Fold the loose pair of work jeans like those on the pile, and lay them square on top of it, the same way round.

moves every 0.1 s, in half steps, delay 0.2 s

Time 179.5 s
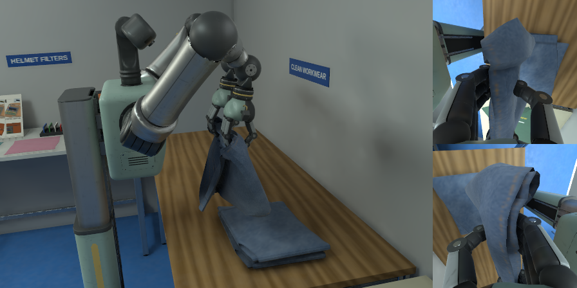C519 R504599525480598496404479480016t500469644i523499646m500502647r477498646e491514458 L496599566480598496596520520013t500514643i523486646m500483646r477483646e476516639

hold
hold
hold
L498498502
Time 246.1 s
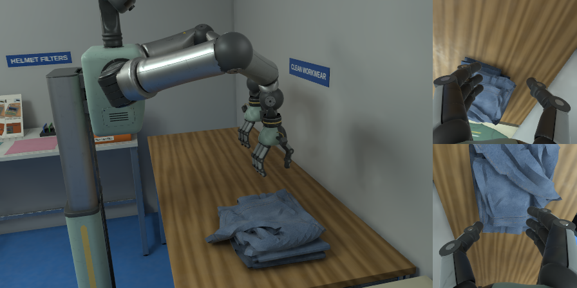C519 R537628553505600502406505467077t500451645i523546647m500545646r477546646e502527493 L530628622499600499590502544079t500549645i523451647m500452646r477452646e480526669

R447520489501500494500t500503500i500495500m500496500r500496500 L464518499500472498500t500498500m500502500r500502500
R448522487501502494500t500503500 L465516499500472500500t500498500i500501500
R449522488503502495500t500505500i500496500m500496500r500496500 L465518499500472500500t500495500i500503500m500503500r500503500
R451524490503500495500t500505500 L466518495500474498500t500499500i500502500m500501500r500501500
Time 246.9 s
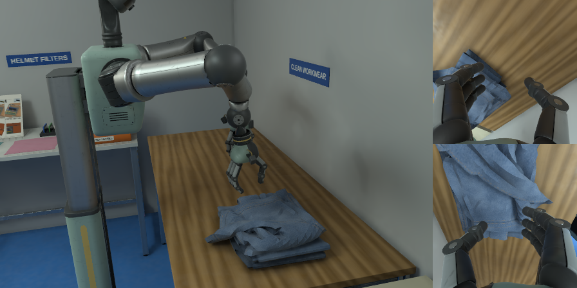C519 R516639547514599505406515469062t500459645i523538647m500538646r477538647e497533480 L515636620500600500564500577071t500545645i523455647m500456646r477456646e478534677

R455524493501500494500i500499500m500499500r500499500 L470516496500480500500i500501500e502512502
R455524493501500494500e493536484 L470514496500478500500i500501500e502512502
R457524491504500493500t500501500e490548481 L470514496500478500500t500499500e502514502
R457526491504500493500t500504500i500498500m500498500r500498500e491542484 L468514495500478500500i500501500e501518504
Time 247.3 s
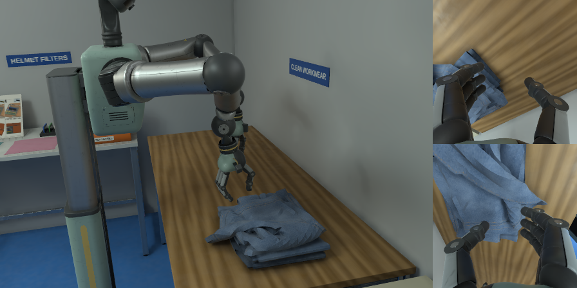C519 R506645546518598506407519469056t500462645i523536647m500536646r477536647e496537478 L509640619500600500550500587071t500545645i523456647m500457647r477457647e478537679

R458526493501500494500t500501500m500499500e496532491 L470512496500478500500i500501500e499514504
R458526493501500494500t500503500m500499500e494540491 L472514498500478500500e502514502
R460526496501500494500t500501500m500499500e491548486 L474514499500480500500t500499500i500501500m500501500r500501500
R460526494502502492500i500499500r500499500e492544488 L472514498500480500500
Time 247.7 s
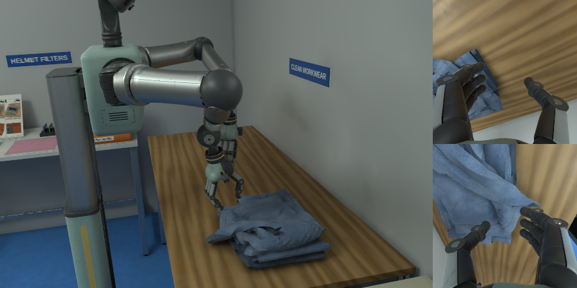C519 R498651544523597507408524470053t500464645i523535647m500535646r477535647e495546474 L503643618500600500534500594070t500545645i523457647m500457647r477457646e478540680

R460526494502502492500i500498500r500498500e493536493 L472514496500478500500t500499500i500501500
R460526494503500495500t500503500m500499500e486528489 L474512497500478500500t500497500i500502500m500502500r500502500
R462528496503500495500t500506499i500497500m500497500r500497500e481536484 L474512497500478500500t500499500m500501500r500501500
R462530494502500492500t500501500i500499500m500499500r500499500 L474512499500478500500i500501500
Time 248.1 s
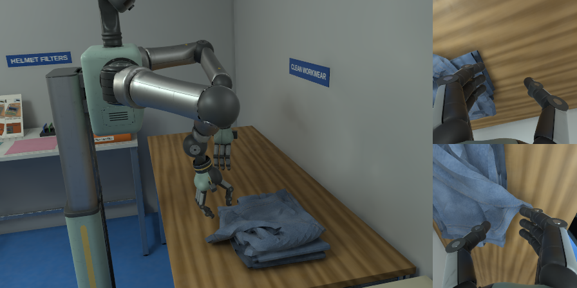C519 R490657542528596509409529471052t500465645i523534647m500534646r477534647e493555472 L498647617500600500519500598069t500544645i523457647m500458647r477458647e478543680

R464526495502500492500t500504500i500497500m500498500r500497500 L476510497498478500500
R464526497503500495500t500499500i500499500r500499500e454538464 L476512497498478500500
R465528499503500495500m500498500e439542451 L476512497500480500500
R474522499503500495500 L480508498500484500500
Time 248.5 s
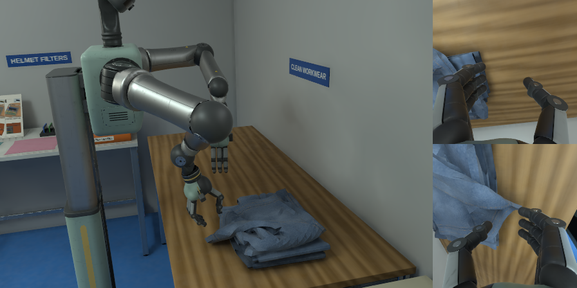C519 R482663541533594510410534472047t500468645i523531647m500533647r477531647e488563468 L493650616500600500502500600067t500543645i523458647m500459647r477459647e478546681

R482512498503500495500m500499500 L486504499500488500500
R492506500501500496500 L492502500
R498500502 L496500501500498500500
hold
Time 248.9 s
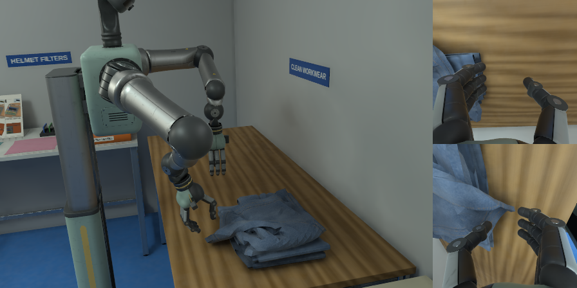C519 R477668539536593511411537473046t500467645i523531647m500531647r477531647e477570459 L490651616500600500491500600067t500543645i523458647m500459647r477459647e478549681

hold
hold
hold
R496500499498494500500
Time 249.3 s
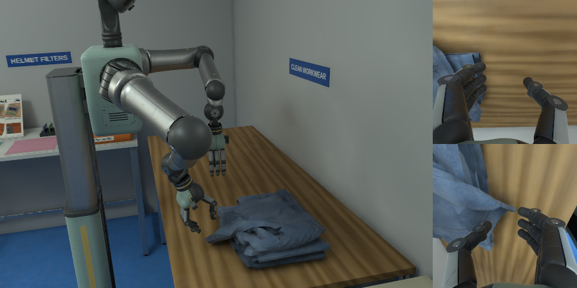C519 R478668540536593511412538473046t500467645i523531647m500531647r477531647e476570459 L490652616500600500491500600067t500543645i523458647m500459647r477459647e478549681

R496500497496488497500t500499500i500501500m500501500r500501500e482500486
R498500498495480497500e468504479
R499500496493476494500t500498500i500502500m500502500r500502500
R498500498493474494500
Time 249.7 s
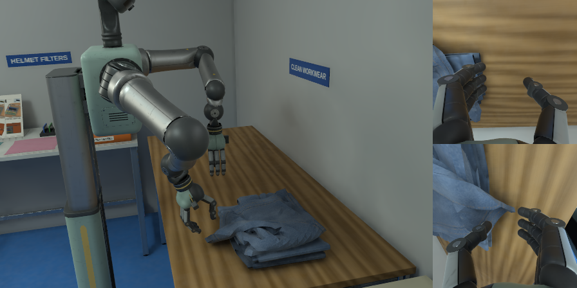C519 R478668539536593511414538466047t500467645i523531647m500531647r477531647e474570458 L490652616500600500491500600067t500543645i523458647m500459647r477459647e478549681

R500502498493474494500i500502500
R502502498493472494500t500498500m500501500r500501500e480500490
R500504498493472494500i500502500m500502500r500502500
R500504498493474494500
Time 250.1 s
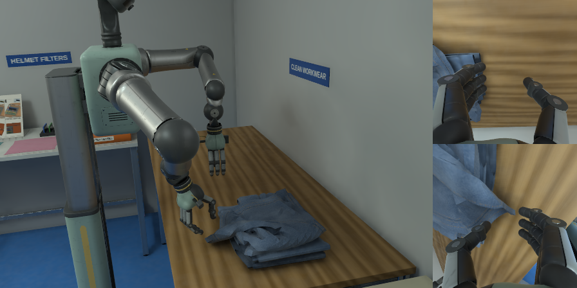C519 R479668538537592514425538446050t500466645i523533647m500533647r477533647e468570454 L490652616500600500491500600067t500543645i523458647m500459647r477459647e478549681

R502502500493474494500t500498500r500502500
R502504500493472494500i500502500m500502500
R502506500493472494500r500502500
R502506502493474494500t500498500
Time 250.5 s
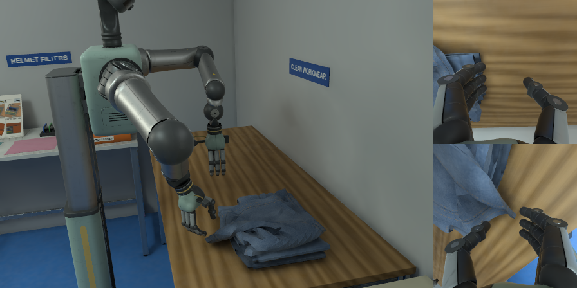C519 R479669538538591516437538432052t500464645i523534647m500534646r477534647e466569453 L489651616500600500491500600067t500543645i523458647m500459647r477459647e478549681

R502504502491474494500i500502500m500502500r500502500
R502506500491474494500t500498500
R502506500493474494500
R502506502493476494500t500498500i500501500m500501500r500502500
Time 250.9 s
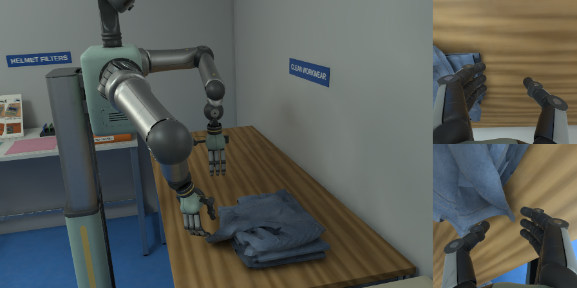C519 R481671538538591518454535418055t500463645i523536647m500536646r477536647e466569452 L490651616500600500491500600067t500543645i523458647m500459647r477459647e478549681

R504508503495478495500i500501500m500501500
R505512503496482497500r500501500
R505516503496486497500
R507520507496488497500
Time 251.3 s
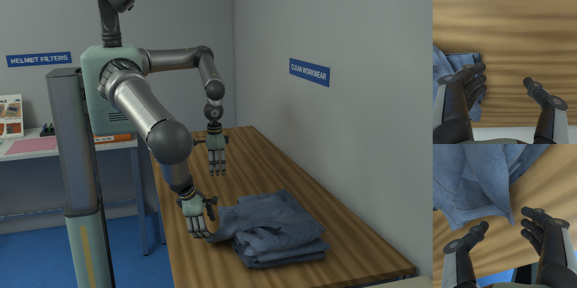C519 R482673538538590521471533410058t500461645i523537647m500537646r477537647e466570452 L490651616500600500491500600067t500543645i523458647m500459647r477459647e478549681

R507524507498488498500
R509526508498488498500
R509528508498490498500
R507522507498492498500
